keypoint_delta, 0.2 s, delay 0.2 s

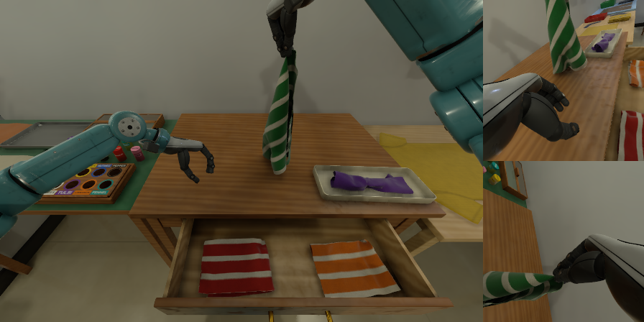R 104 86 476, 28 90 34, -55 -14 83, 0, tips 14 45 125, 21 50 126, 3 48 126. L -113 379 363, 32 90 -28, -65 0 -76, 35, tips 15 -22 124, 21 -72 125, 4 -72 126. Base. Head 0 42. Camera 1307, 0 67 74, 100 0 0

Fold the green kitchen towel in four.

R458497495500500497501500498t505532485i497479489m503489494 L500500500497501497503501504t500500500i500500500m500500500
